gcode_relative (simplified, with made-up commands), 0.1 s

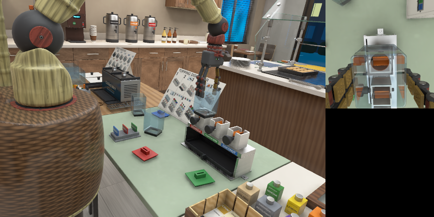R 669 -156 1041, -3 -1 -100, 98 -17 -2, 77. Base. Camera -195 -728 1337, 67 65 -36, 72 -69 8

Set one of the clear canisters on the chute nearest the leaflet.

G91 G1 X-0.6 Y0.1 Z-1.6 A0.0 B0.0 C0.0 S68.5
